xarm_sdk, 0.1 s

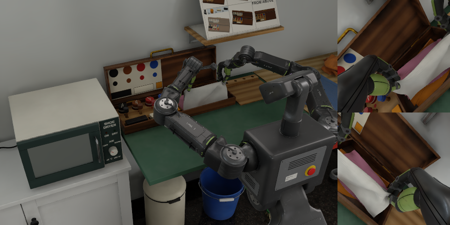R 630 -102 136, 9 2 -100, 97 20 9, 0, tips 15 42 122, 23 56 125, 7 56 125, -10 43 56, -22 42 51. L 629 92 136, 9 -1 -100, -97 21 -9, 0, tips 15 -41 126, 24 -56 126, 7 -54 126, -10 -43 56, -22 -41 51. Base. Camera -753 804 1056, 76 -33 -57, -40 -92 0
right.set_servo_cartesian([630.1, -102.2, 135.8, 174.8, 0.0, 101.8])
right.set_gripper_position(0)
right.move_thumb(15.3, 42.3, 122.4)
right.move_index(23.3, 56.3, 125.4)
right.move_middle(6.7, 55.9, 124.6)
right.move_ring(-9.8, 43.0, 56.2)
right.move_little(-21.9, 42.1, 51.2)
left.set_servo_cartesian([629.5, 92.4, 136.0, -174.9, 0.4, -102.3])
left.set_gripper_position(0)
left.move_thumb(14.8, -41.0, 125.6)
left.move_index(23.6, -55.8, 125.9)
left.move_middle(6.6, -53.5, 126.5)
left.move_ring(-10.4, -42.5, 56.0)
left.move_little(-21.8, -41.5, 51.1)
base.move(0.0, 0.0, 0.0)

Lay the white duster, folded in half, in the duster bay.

right.set_servo_cartesian([640.1, -101.7, 123.4, 173.8, -0.1, 101.9])
right.move_thumb(16.5, 50.0, 119.6)
right.move_index(22.4, 50.1, 123.3)
right.move_middle(6.1, 50.1, 121.7)
right.move_ring(-9.9, 42.9, 56.6)
right.move_little(-21.6, 42.0, 51.4)
left.set_servo_cartesian([639.7, 93.1, 123.7, -174.1, 0.4, -102.3])
left.move_thumb(16.0, -60.3, 118.7)
left.move_index(22.1, -47.6, 122.6)
left.move_middle(5.5, -42.8, 121.2)
left.move_ring(-10.6, -42.8, 55.8)
left.move_little(-21.4, -41.5, 51.1)
base.move(-0.1, 0.0, 0.0)
